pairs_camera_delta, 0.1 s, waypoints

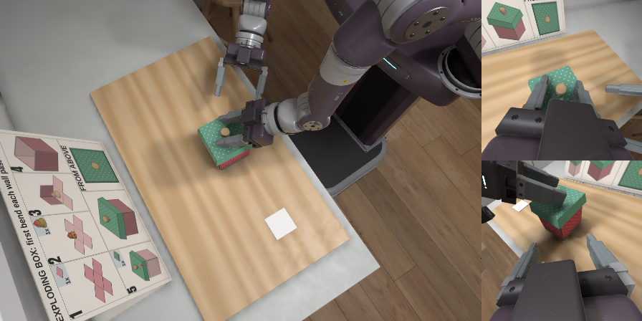R -8 -168 854, -21 96 18, -97 -22 7, 94. L -39 -69 779, -82 13 55, 8 -94 34, 52. Base. Camera 1622, 0 -34 -94

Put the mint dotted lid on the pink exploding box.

R: position x=+0 y=+1 z=+0 rotation rx=+0.3 ry=+0.6 rz=+0.4 | L: position x=+13 y=-4 z=-12 rotation rx=+0.6 ry=-0.1 rz=-0.2 | base forward=+0 left=-1 turn_left=+0.0
